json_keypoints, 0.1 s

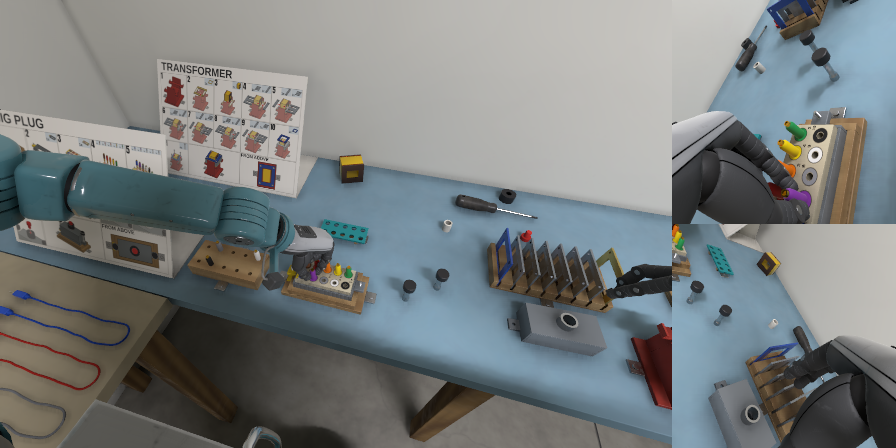R 384 -335 194, 0 -1 -100, 87 50 0, 96, tips 15 -12 123, 21 106 124, 4 106 125. L 431 150 65, -4 4 -100, -76 65 6, 2, tips 15 -34 124, 16 -57 125, 6 -44 66. Base. Head 15 48. Camera 121 20 576, 65 17 -74, 26 -97 0
{"right": {"points": [383.4, -333.9, 313.8, 333.7, -363.7, 193.7, 434.1, -305.6, 193.8], "thumb": [15.0, -12.0, 123.1], "index": [21.2, 105.6, 124.3], "middle": [4.1, 106.3, 125.3]}, "left": {"points": [435.7, 144.8, 184.9, 423.1, 157.3, 65.7, 439.7, 143.1, 64.5], "thumb": [15.2, -33.5, 124.1], "index": [15.9, -57.1, 125.2], "middle": [6.4, -43.8, 66.0]}, "base": [0.0, 0.0, 0.000], "head": [0.263, 0.838]}

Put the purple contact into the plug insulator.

{"right": {"points": [383.5, -333.8, 313.8, 333.8, -363.6, 193.7, 434.3, -305.6, 193.8]}, "left": {"points": [435.7, 145.1, 184.3, 422.2, 158.2, 65.2, 440.7, 142.5, 63.9], "thumb": [15.3, -32.1, 124.0], "index": [15.9, -59.1, 125.2], "middle": [6.3, -43.8, 65.8]}, "base": [0.1, -0.2, 0.000]}
